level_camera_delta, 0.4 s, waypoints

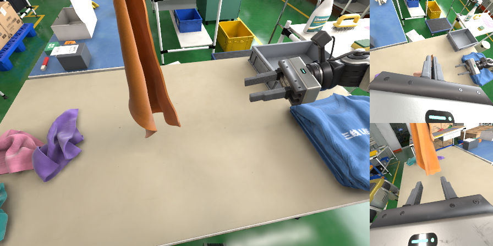R 165 281 318, -96 27 0, 0 0 100, 46. L -82 19 330, 29 62 73, 93 0 -37, 4. Base. Head 0 53. Camera 518, 0 80 60, 100 0 0

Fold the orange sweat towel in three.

R489497494500500499500 L493506501500528500496 B500500500
